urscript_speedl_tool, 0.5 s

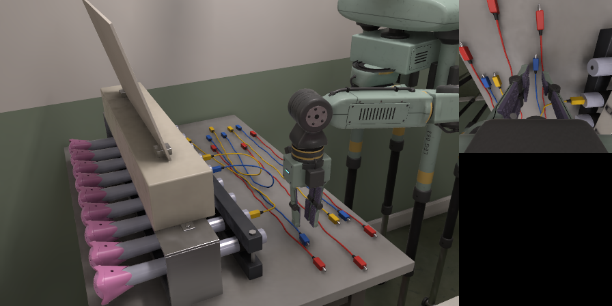R 140 539 755, -1 100 0, -95 -1 -30, 23. Base. Camera 600, -2 45 89, 100 4 0

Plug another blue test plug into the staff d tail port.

speedl(in_tool([0.000, 0.002, 0.059, 0.02, 0.01, 0.03]), a=5)
rq_move(205)
set_base([0.000, 0.000, 0.000])
